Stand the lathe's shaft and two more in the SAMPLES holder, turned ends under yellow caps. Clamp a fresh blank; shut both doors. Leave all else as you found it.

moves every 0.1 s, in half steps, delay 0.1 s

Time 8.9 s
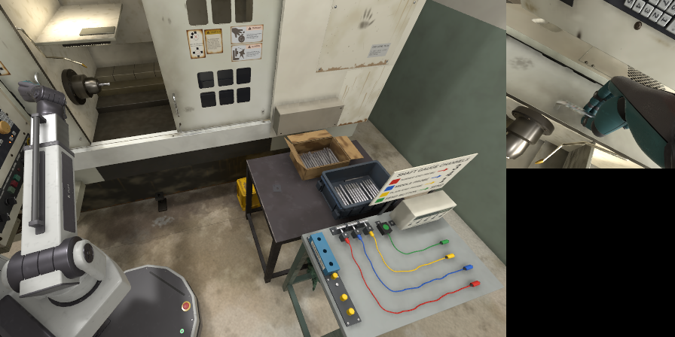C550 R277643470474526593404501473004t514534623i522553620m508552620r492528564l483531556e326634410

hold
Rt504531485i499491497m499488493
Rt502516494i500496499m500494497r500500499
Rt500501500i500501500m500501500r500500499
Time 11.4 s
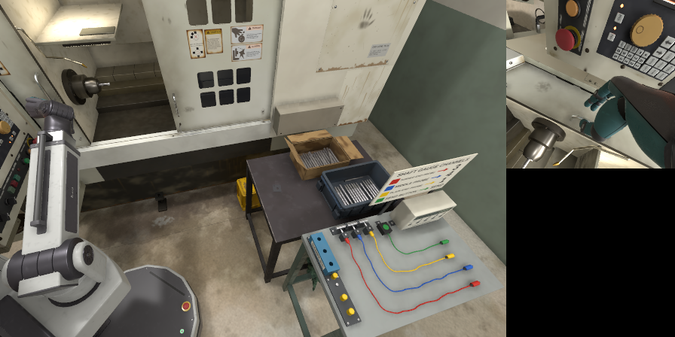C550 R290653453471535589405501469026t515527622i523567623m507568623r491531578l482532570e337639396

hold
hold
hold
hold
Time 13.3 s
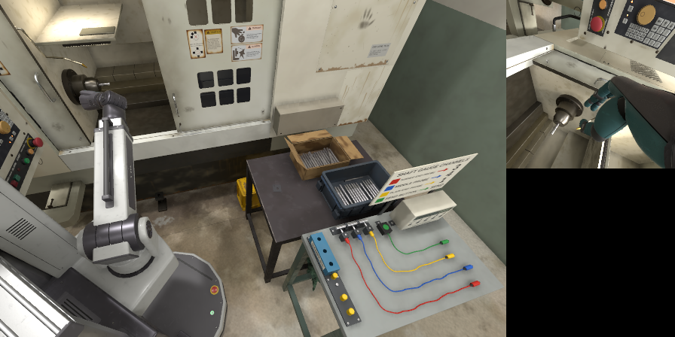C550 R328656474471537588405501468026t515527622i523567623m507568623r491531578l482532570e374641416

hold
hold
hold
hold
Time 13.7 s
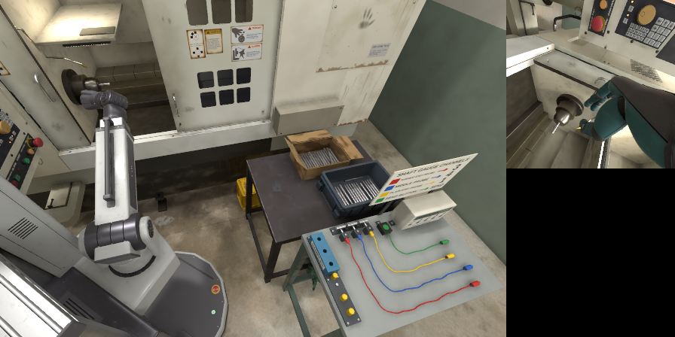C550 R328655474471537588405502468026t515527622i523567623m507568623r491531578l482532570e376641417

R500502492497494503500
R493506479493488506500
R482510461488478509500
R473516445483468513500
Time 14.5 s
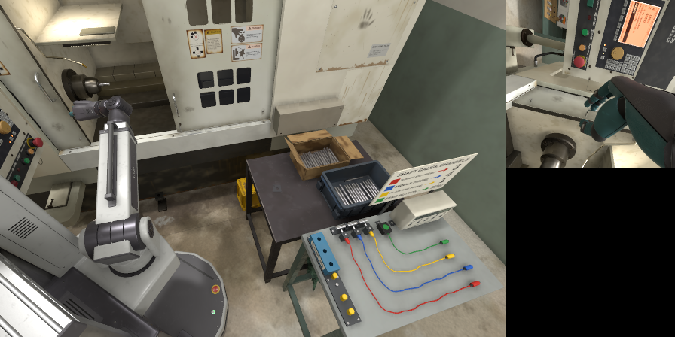C550 R318661454437544565423481439026t515527622i523567623m507568623r491531578l482532570e377646417

R467528420478454520500
R468528417476454521500
R470530415476456521500
R472530414479456522500
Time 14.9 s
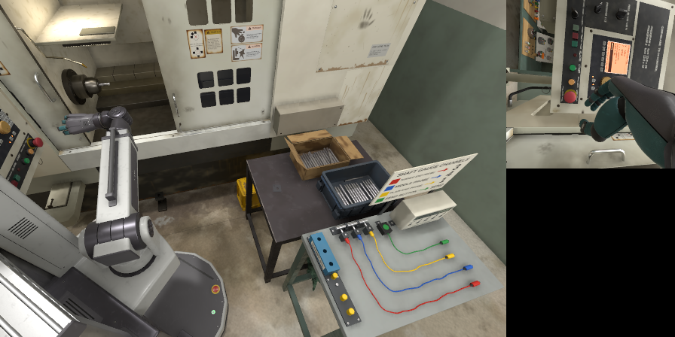C550 R309667435415541534450460423026t515527622i523568622m507568623r491531578l482532570e374657418

R473530410479454522500
R474530410478456520500
R474528408476456521500
R475528405477456523500
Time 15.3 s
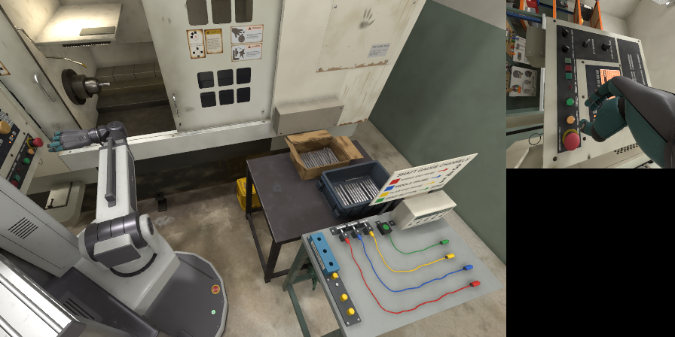C550 R303674414404529499484443420026t515527622i523568622m507568623r491531578l482532570e366670417

R477528405479458522500
R481526410480462520500
R487518433485474512500
R493510458492484508500
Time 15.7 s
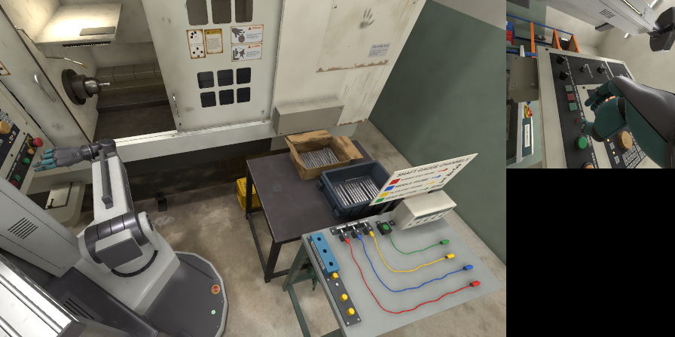C550 R298679393406512469515431429026t515527622i523568622m507568623r491531578l482532570e354684410

R499504480
R503500495498496501500
hold
hold
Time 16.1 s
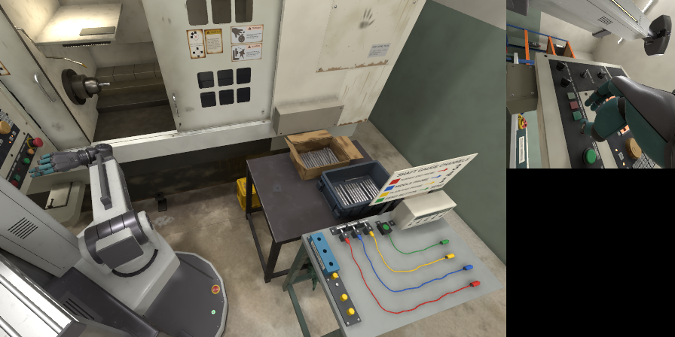C550 R298679389407509464520429432026t515527622i523568622m507568623r491531578l482532570e351688408

R485502498
R466504496
R453504496
R451502496
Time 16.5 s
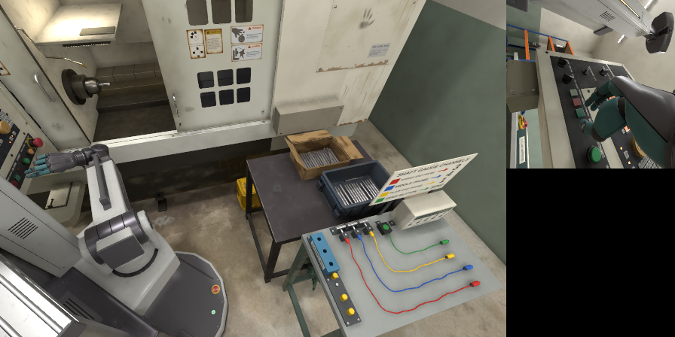C550 R292680388407509464520429432026t515527622i523568622m507568623r491531578l482532570e347688408

R461502494502500501500
R478500493
R491500496
R491500498
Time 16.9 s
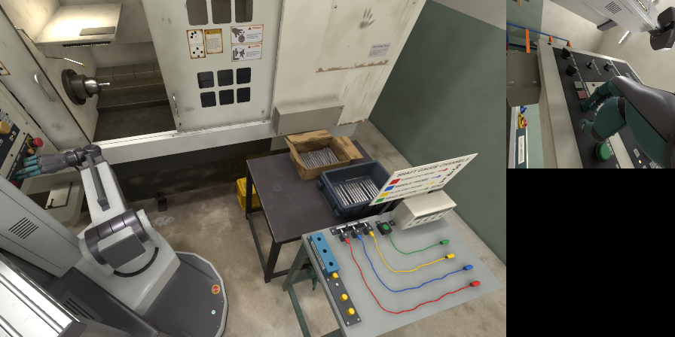C550 R286680387407508463521430432026t515527622i523568622m507567622r491531578l482532570e340689408

hold
Rm499502502
R496500499t500501500i500501500
R509500504t500500501i500502500m499503501
R526500512499502496500t501507498i500498500m500499500r500499499l501500500
R548496533494508493500t501517495i499492499m500494498r500499496l501499497
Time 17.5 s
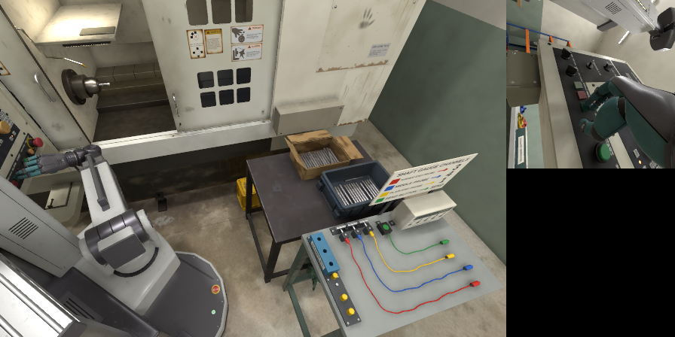C550 R286680387407508463521430432026t515527622i523569623m506568622r491531578l482532570e341689408

R558490557491516490500t503525490i499487498m500488496l502499496
R542486584485526483500t502518493i499490498r500499496
R518482603479536476500t499486504i501505501m500505502r500501502l500501503
R506480610477542475500m500509504l500501502
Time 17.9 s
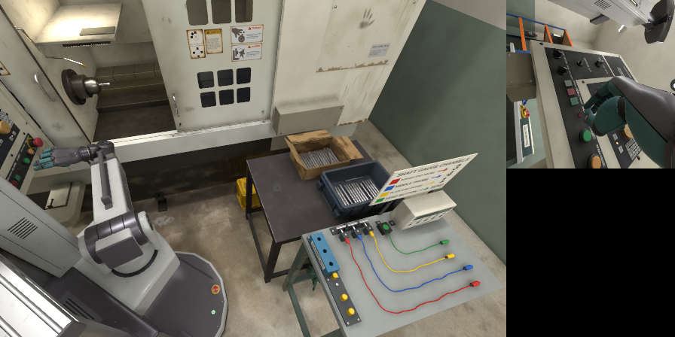C550 R295679399405514473507424435000t517549614i523559621m506558619r492530575l483531566e353687412

R506480612477542475500l500501502
R506480612477544475500t499492502r500500501l500501502
R507482614477544475500
R507482614477544475500
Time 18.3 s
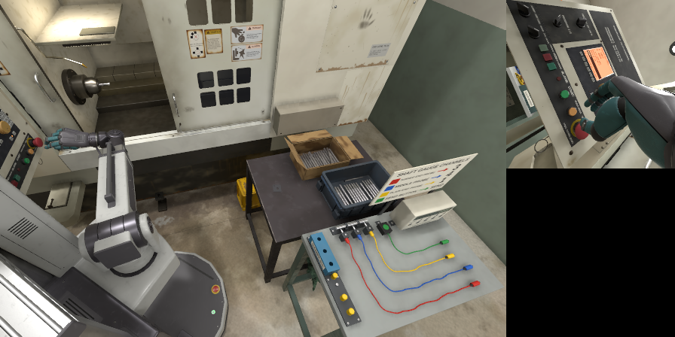C550 R296676424405531499474417452023t515529621i524567623m506567623r492531578l482532569e361680419

R505482616475546475500
R505484616475546475500
R505486616477546477500
R506488620477546477500
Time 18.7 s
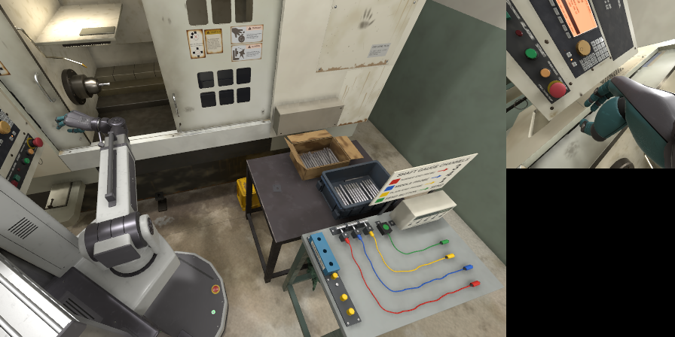C550 R296673450416550519446418480025t515528622i524567623m506567623r492531578l482532570e363670426

R506490620478546479500
R509494624480548480500
R510496626481550482500
R512498627481552484500
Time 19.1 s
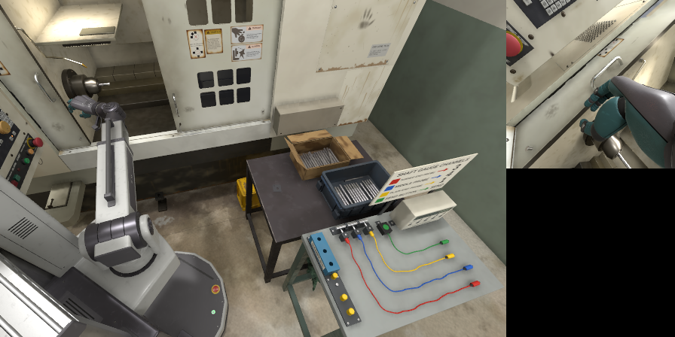C550 R297673477435568534432428513025t515528622i524567623m506567623r492531578l482532570e360660436

R513504631484552486500
R515506630487552489500
R519510629490552494500
R521514629495548497500
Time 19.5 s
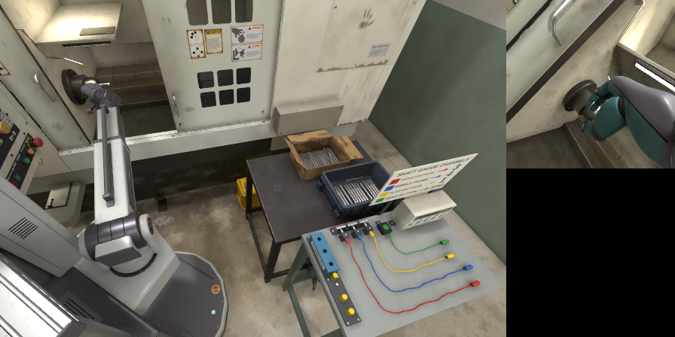C550 R300674505457579544436439547025t515528622i524567623m506567623r492531578l482532570e352654450

R523516630498546499500
R525518630499544502500
R529520627501542504500
R529522621503538505500
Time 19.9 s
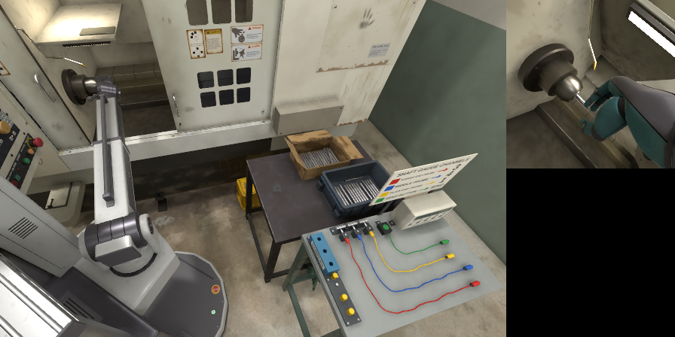C550 R305678533473581552455442568025t515528622i524567623m506567623r492531578l482532570e345656467

R528520608504530507500
R521516581504522507500
R516510552503514505500
R508504523
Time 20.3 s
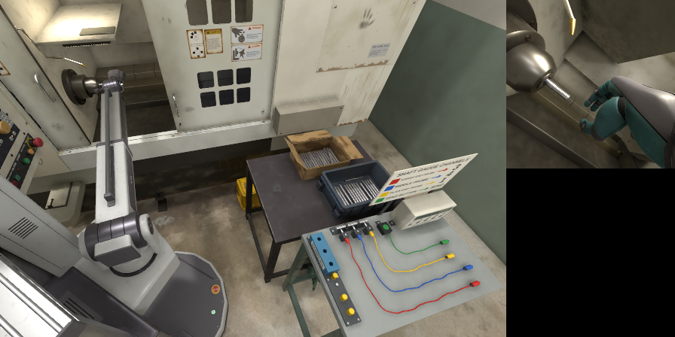C550 R310682556481579558474439575025t515528622i524567623m506567623r492531578l482532570e340661484

R504500507
hold
R502500499500502500500
hold
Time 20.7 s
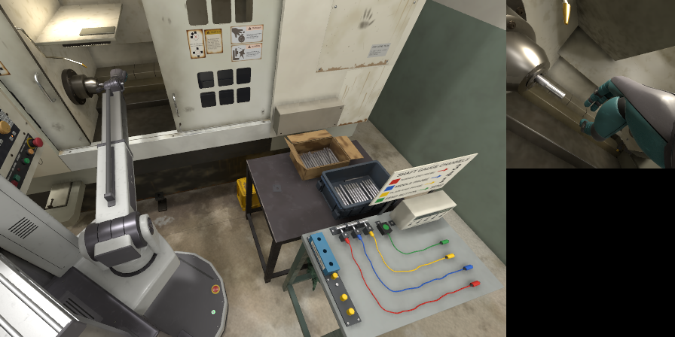C550 R311683559482579559477438575025t515528622i524567623m506567623r492531578l482532570e340662487

hold
R487498497
R469498493
R451500488501500502500
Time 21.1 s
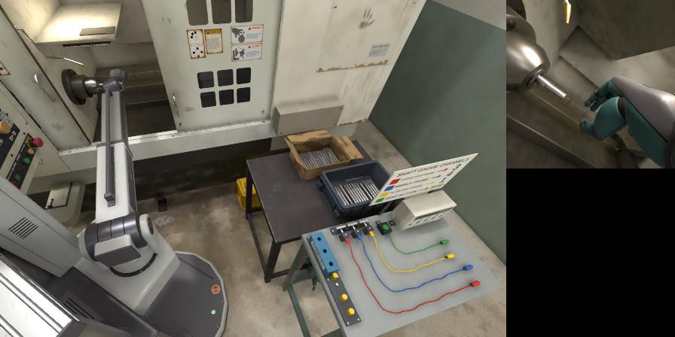C550 R310683559483579559477439576025t515528622i524567623m506567623r492531578l482532570e339662486

R443500486
R445500485
R455498487
R464498489
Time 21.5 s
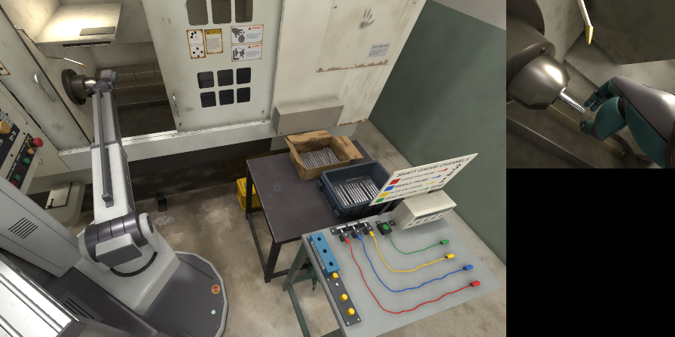C550 R298683556482579559478438575025t515528622i524567623m506567623r492531578l482532570e328662484

R473498492
R484500496
hold
hold
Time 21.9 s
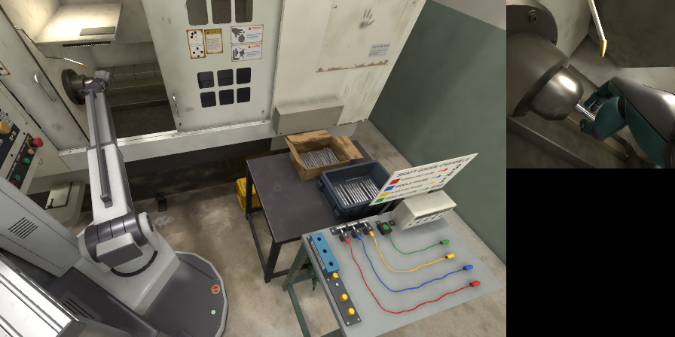C550 R292683554482579559478438575025t515528622i524567623m506567623r492531578l482532570e323662482

hold
Rt500503500i500498500m500496500
Rt500505500i500497500m500495500
Ri500497500m500495500
Rt500504500i500497500m500495500
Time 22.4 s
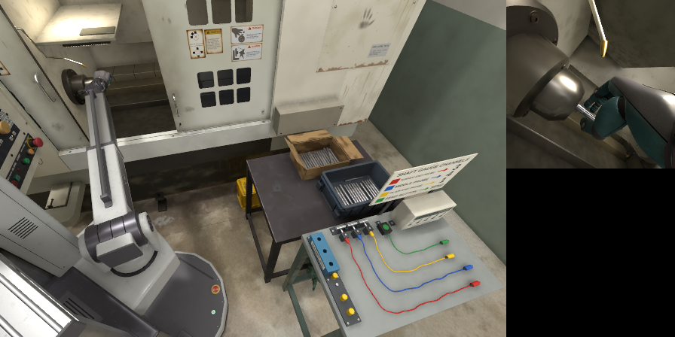C550 R292683554482579559478438575018t515531622i524565623m506563623r492531578l482532570e323662482

Rt500504500i500497500m500495500
Ri500496500m500495500
Rt500501500i500496499m500495499
Rt500499500i500496499m500500499
